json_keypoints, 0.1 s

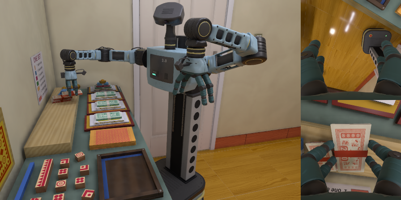R 505 -365 72, 1 -1 -100, 23 97 -1, 60, tips 19 -38 131, 19 38 131, -19 38 131, -19 -38 131. L 367 435 235, 0 0 -100, 0 -100 0, 112, tips 19 66 131, 19 -66 131, -19 -66 131, -19 66 131. Base. Camera 933 881 472, -60 -72 -34, -77 64 1
{"right": {"points": [504.1, -364.0, 191.6, 495.9, -404.1, 71.9, 514.6, -326.3, 71.4], "thumb": [18.6, -37.8, 130.9], "index": [18.6, 38.4, 131.0], "middle": [-18.6, 38.1, 130.9], "ring": [-18.6, -37.8, 130.7]}, "left": {"points": [367.3, 434.7, 355.4, 367.1, 368.7, 235.5, 367.1, 500.4, 235.3], "thumb": [18.6, 66.1, 131.0], "index": [18.6, -66.1, 131.0], "middle": [-18.6, -66.1, 131.0], "ring": [-18.6, 66.1, 131.0]}, "base": [0.0, 0.0, 0.000]}

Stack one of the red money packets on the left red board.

{"right": {"points": [484.0, -295.5, 191.1, 475.3, -326.5, 71.1, 493.5, -264.2, 71.2], "thumb": [18.6, -33.4, 130.1], "index": [18.6, 30.7, 130.3], "middle": [-18.6, 29.4, 130.0], "ring": [-18.6, -30.0, 130.2]}, "left": {"points": [367.2, 434.8, 355.4, 367.1, 368.7, 235.5, 367.1, 500.4, 235.3]}, "base": [0.1, 0.2, 0.000]}
